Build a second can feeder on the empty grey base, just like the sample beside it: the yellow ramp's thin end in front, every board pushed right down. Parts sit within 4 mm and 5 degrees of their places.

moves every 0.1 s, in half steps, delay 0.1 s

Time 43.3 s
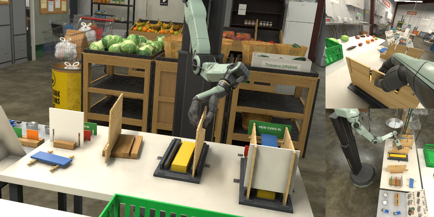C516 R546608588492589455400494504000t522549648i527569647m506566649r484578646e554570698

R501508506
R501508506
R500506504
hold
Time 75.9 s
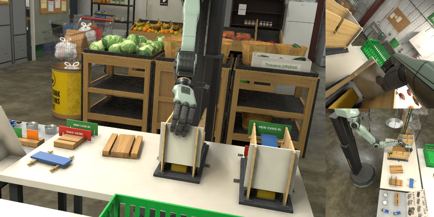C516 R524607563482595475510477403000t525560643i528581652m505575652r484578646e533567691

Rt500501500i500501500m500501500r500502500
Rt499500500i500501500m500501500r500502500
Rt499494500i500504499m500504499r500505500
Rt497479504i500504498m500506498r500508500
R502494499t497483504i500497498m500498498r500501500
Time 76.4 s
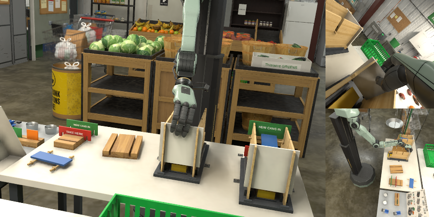C516 R524607563482595476510477403003t524559643i528585652m505578652r484581646e533567691

R504482498t497485504i500497499m500498499r500502500
R506470499501500502500t498489502i499500500m501501499r500504500
R508460498t498491501i500502500r500505500
R508454498t499493501i500501500r500502500
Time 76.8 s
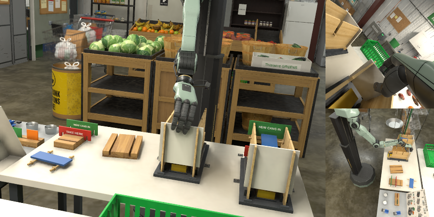C516 R524603563482595476510477403024t521538648i527584650m505579650r484586646e533567691

R504456500499500498500i500499500r500499500
R495462507497500499500i500498500r500498500
R478466518492500497500i500497500r500497500
R460472531487500495500i500497500r500497500
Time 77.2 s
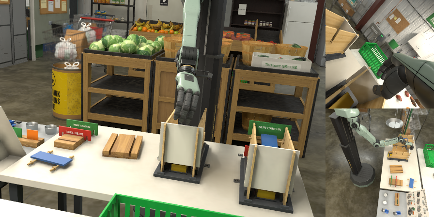C516 R525594563482595475510476403032t520532649i527584650m506582650r484588646e533566690

R442478545483498497500r500497500
R426486553480498496500r500497500
R417502557480500496500r500497500
R415518558484502499500
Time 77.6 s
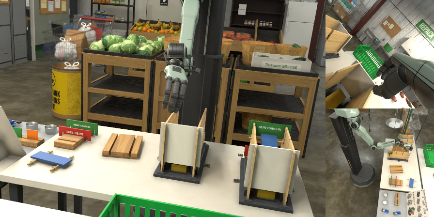C516 R513589572485592463510464407031t520531649i527581650m506582650r484584646e528573701

R416526555487502500500
R415530553490504503500
R415532553495504503500
R417532553497504504500
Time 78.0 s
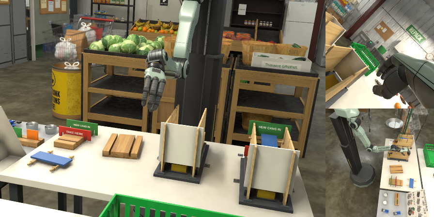C516 R494593584484587453509454412031t520531649i527581650m506582650r484582646e524579716

R417532553500506504500
R418532552503506505500
R418532552504506504500
R418532550509506504500
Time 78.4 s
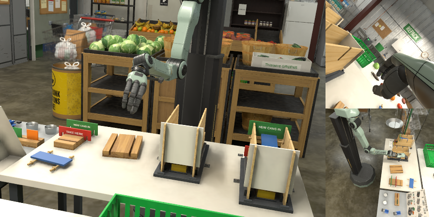C516 R476600596480586453507453412031t520531649i527581650m506582650r484582646e521581723

R417532548513506505500
R417530548515506504500
R417530548516506501500
R416530546518506500500
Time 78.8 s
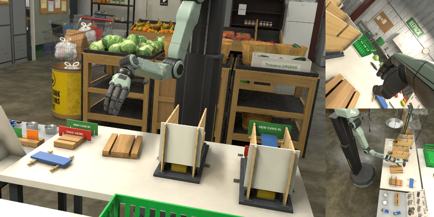C516 R457608607476589461505461408031t520531649i527581650m506582650r484582646e516581725

R417534544520504499500
R416534542521504498500
R414532543525506496500
R417530539527506496500
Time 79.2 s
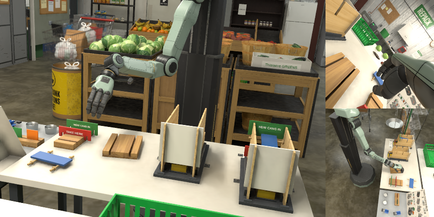C516 R438615618476594475501474403031t520531649i527581650m506582650r484582646e507578722

R426530535527504496500
R436528528524504495500
R450528520520504495500
R465526515514502497500
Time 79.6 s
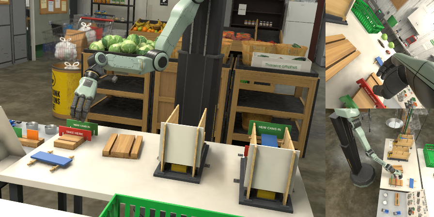C516 R421622627480598494497494400031t520531649i527581650m506582650r484582646e494570716

R480524510509500500500
R493516504
R498508501
hold
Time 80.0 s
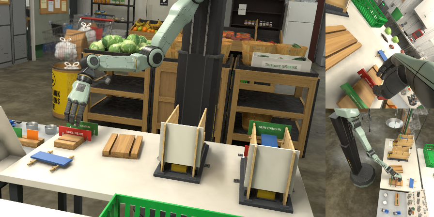C516 R416628629482598502497501400031t520531649i527581650m506582650r484582646e489566713

hold
R498514501
R496528502498502501500
R496536502
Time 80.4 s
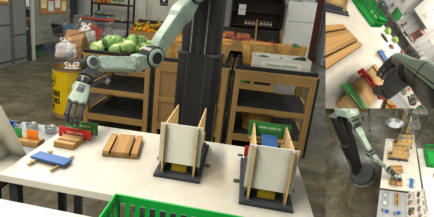C516 R416629629481598502497501400031t520531649i527581650m506582650r484582646e489566713

R494536501
R494530501
R496522502
R499514503
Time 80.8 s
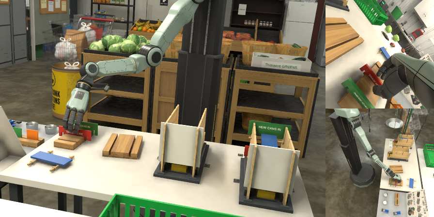C516 R415637630481598501496500400031t520531649i527581650m506582650r484582646e488565712

hold
hold
hold
Rt500509500i500492500m500492500r500496500
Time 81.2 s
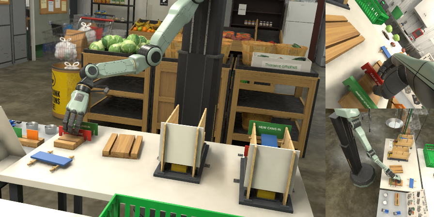C516 R414639630481598501496500400031t520531649i527581650m506582650r484582646e488565712

Rt501521498i500485496m499492501
Rt502522497i500485496m499491500
Rt502518496i500485494m500490498
Rt502517494i500486494m501490497
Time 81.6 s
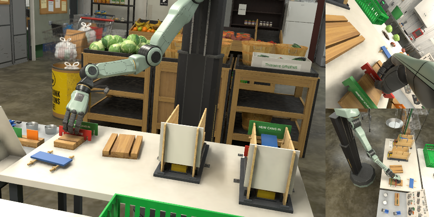C516 R414639630481598501496500400004t520548648i528570648m505572650r484578646e488565712

Rt504525490
Rt504531486m500493498
Rt504531485m500490496
Rt503532484m500488495
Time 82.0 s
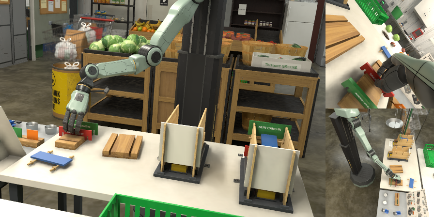C516 R414639630481598501496500400000t521551647i529571648m505568650r484578646e488565712

Rt503533482m501487494
hold
hold
R500488500
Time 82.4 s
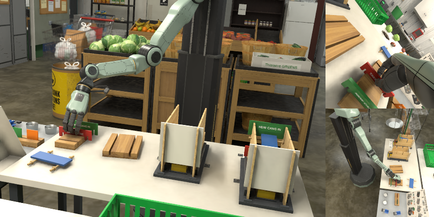C516 R414639630481598501496500400000t521552647i529572648m504568650r484578646e488565712

R499478498
R500472500
R500470500
R500474500
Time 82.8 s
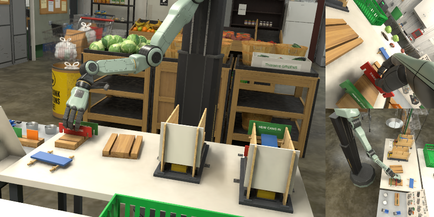C516 R414634630481598501496500400000t521552647i529572648m504568650r484578646e488566713

R500480500
hold
hold
hold
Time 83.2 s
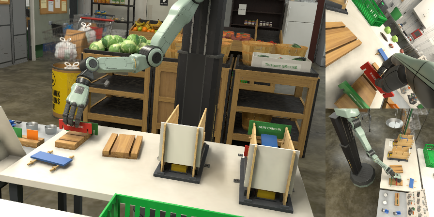C516 R414630630481598501496500400000t521552647i529572648m504568650r484578646e489566713

hold
R513492503496500500500
R526486507494498501500
R542482513491498504500
R558480514489498505500
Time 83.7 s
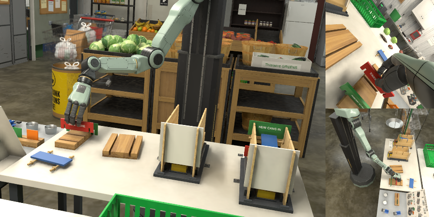C516 R417629630480598499496498400000t521552647i529572648m504568650r484578646e492569715

R576480518487498504500
R589478518484498504500
R597478519484498504500
R599478520486498503500
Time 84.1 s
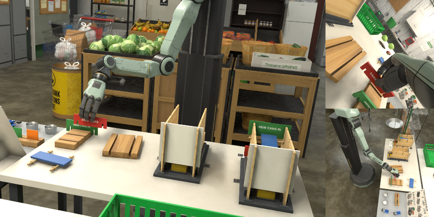C516 R433624634476596488498487401000t521552647i529572648m504568650r484578646e507579726

R601480519487496500500
R600482517488496499500
R600484517490498498500
R600484517494498496500
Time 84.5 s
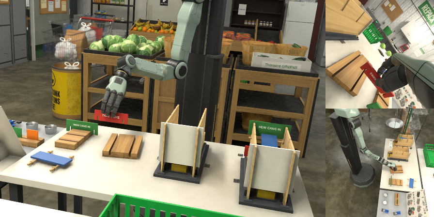C516 R455619637475594477500477403000t521552647i529572648m504568650r484578646e525585739

R600482517496498496500
R601482515499498494500
R600484513501498493500
R598484514504498494500
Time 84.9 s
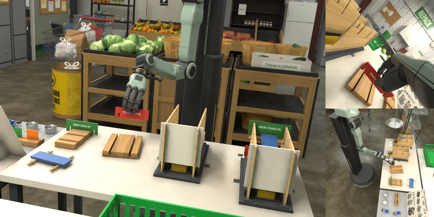C516 R477615641477594474501473404000t521552647i529572648m504568650r484578646e537587751

R599482511508498494500
R599482507511498495500
R600484504511500495500
R602486503511500495500
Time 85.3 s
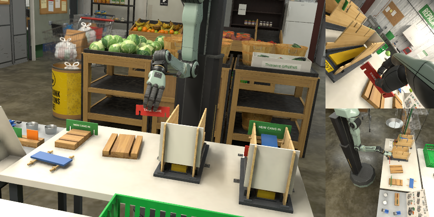C516 R500611644481596479500479402000t521552647i529572648m504568650r484578646e541586760

R602492503510498497500
R597498503508498498500
R595504502506498499500
R589508500504498500500
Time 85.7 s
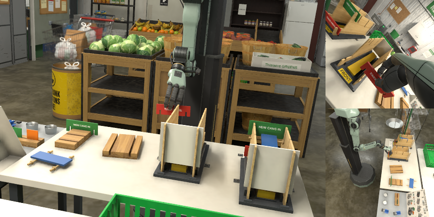C516 R522609645482597486500486401000t521552647i529572648m504568650r484578646e539586763

R576512496504500500500
R561512488503500501500
R541514475504502503500
R523516466505502502500
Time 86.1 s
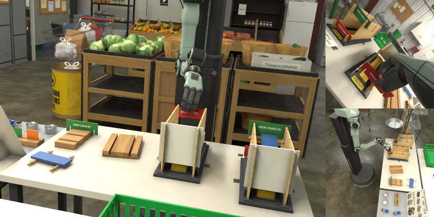C516 R539611644481597489500488401000t521552647i529572648m504568650r484578646e536586761

R506520463504502500500
R494526465504504500500
R490526476
R494520487
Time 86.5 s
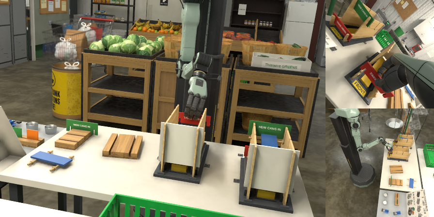C516 R541616636479598493498493400000t521552647i529572648m504568650r484578646e537587752

R498512496500500500500
hold
hold
R501502502
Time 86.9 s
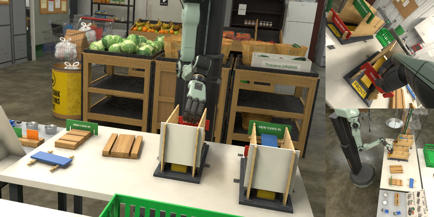C516 R541619635479598494497493400000t521552647i529572648m504568650r484578646e537587751

R501506502498498501500
R500510500
R500512500
R498512501
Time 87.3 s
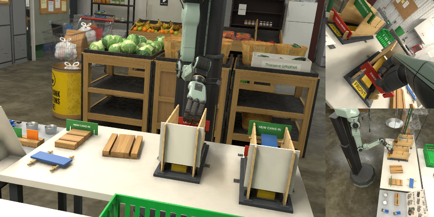C516 R541620635479597493498492400000t521552647i529572648m504568650r484578646e537587752

R500510500
R500510500
R501510502
R501512502
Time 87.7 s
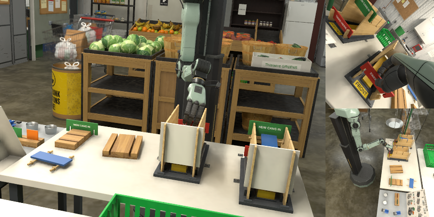C516 R541623635479597493498492400000t521552647i529572648m504568650r484578646e537587752

R500512500
R499510498
R500510500
R500510500
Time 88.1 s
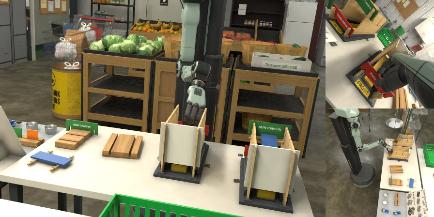C516 R541625635479597493498492400000t521552647i529572648m504568650r484578646e537587753

R500510500
R500510500
R500512500
R500512500
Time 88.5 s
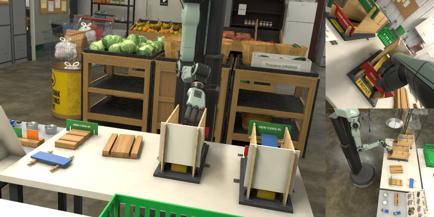C516 R541628635479597493498492400000t521552647i529572648m504568650r484578646e537587753

R500510500
R500510500
R500512500
R501512502
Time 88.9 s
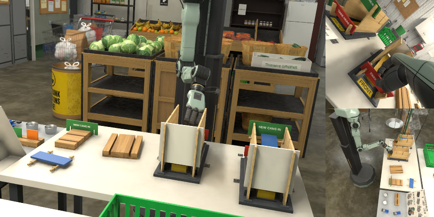C516 R541630635479597493498492400000t521552647i529572648m504568650r484578646e537587753

R501510502
R500510500
R500512500
hold
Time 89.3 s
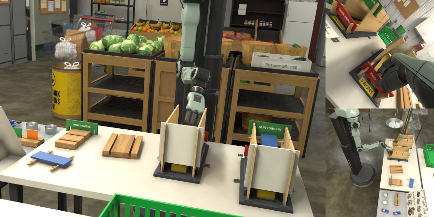C516 R541633635479597493498492400000t521552647i529572648m504568650r484578646e537587754

R499504503
hold
hold
R500502500t500504498i499489496m501496498
R500500500t500501500i500497500m500499500
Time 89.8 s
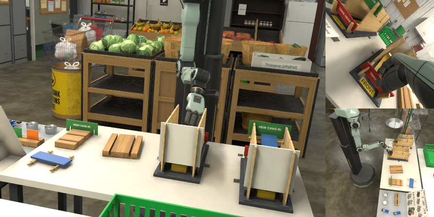C516 R541633635479597493498492400000t521552647i529573648m504568650r484578646e537587754

Rt500501500i500501500m500501500
Rt500501499r500501500
Rt500501499i500501500m500501500r500502500
Rt500500499i500501500m500501500r500502500
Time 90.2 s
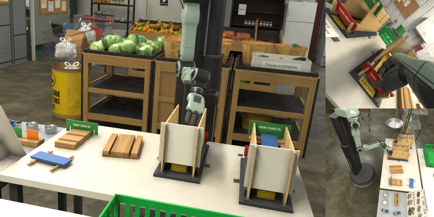C516 R541633635479597493498492400003t521550647i529574649m504570651r484578646e537587754

Rt500497500i500503500m500503500r500504500
Rt499487501i500510500m500509499r500507500
R500492500t499482501i499513501m500510499r500509500
R504480500t499486501i499509501r500505500
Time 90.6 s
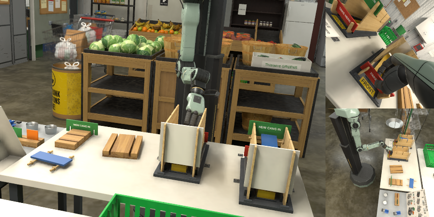C516 R541633635479597493498492400012t521546647i529579649m504574650r484583646e537587754

R506466499t499493501i499503501m501503500r500501500
R505454497500498500500r500498500
R504440498i499498500r500498500
R502426499i499498500r500497500
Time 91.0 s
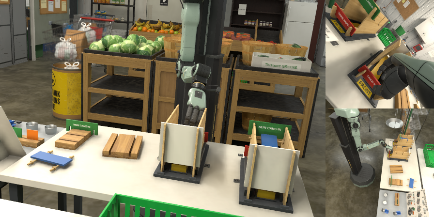C516 R542626635479597493499492400034t520532649i528587650m505581650r484587646e537587753

R500412500i500497500r500497500
R500402500i500497500r500497500
R500400500i500497500r500497500
R500408500
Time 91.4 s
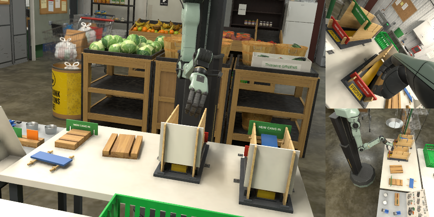C516 R542607635479597492499492400032t520532649i527584650m505581650r484584646e538587747

R499418498i500498500
R499432498
R500450500
R500466500
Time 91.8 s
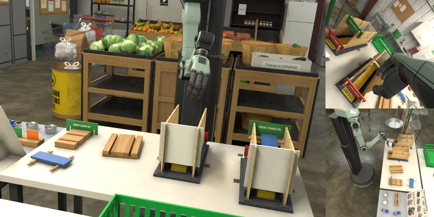C516 R542589635479597492499492400031t520532649i527581650m505581650r484582646e539586738

R500480500
R500492500
hold
R500500500
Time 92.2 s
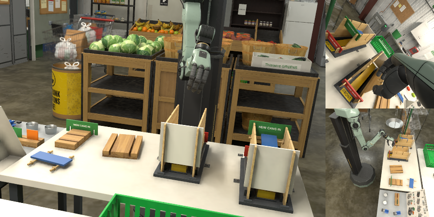C516 R542584635479597493499492400030t520532649i527581650m505581650r484582646e540585734

hold
B503500500
B511500500
B523500500
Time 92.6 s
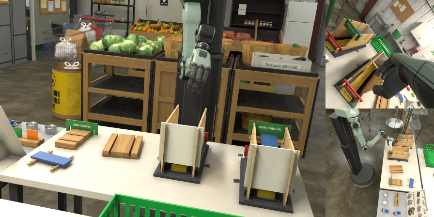C516 R542584634479597493499492400030t520532649i527581650m505581650r484582646e540585733

B534500500
B544500499
B550500499
B553500499
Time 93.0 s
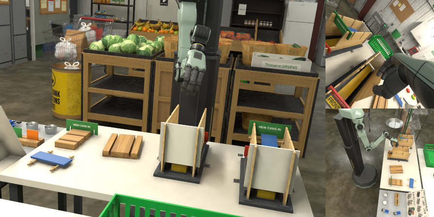C516 R534584619479597493499492400030t520532649i527581650m505581650r484582646e533585721

B552500500
B548500500
B540500500
B530500499
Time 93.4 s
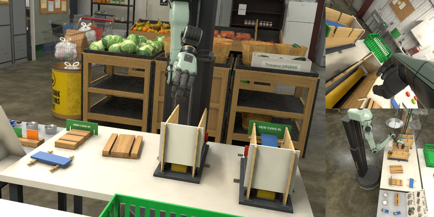C516 R523584599479597493499493400030t520532649i527581650m505581650r484582646e523585701

B518500500
hold
hold
hold
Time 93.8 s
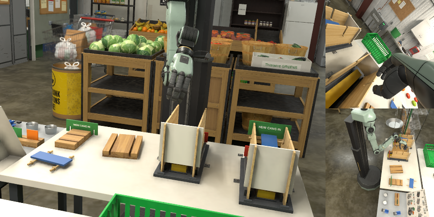C516 R520584593479597493499493400030t520532649i527581650m505581650r484582646e519585693

hold
hold
hold
hold
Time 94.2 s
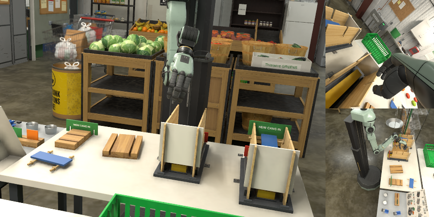C516 R520584594479597493499492400030t520532649i527581650m505581650r484582646e519585693

R501498502
hold
hold
R491502500497504499500t500497500i500502500m500502500r500502500
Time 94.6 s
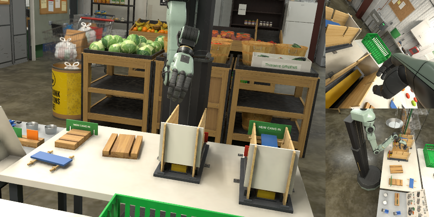C516 R521584594479597493499492400030t520532649i527581650m505581650r484582646e519585693

R481500503492506497500t500494500i500506500m500506500r500506500
R470500504487510496500t500491500i500509500m500509500r500509500
R460504504484514495500t500489500i500510500m500510500r500510500
R448504504481518494500t500489500i500511500m500511500r500510500
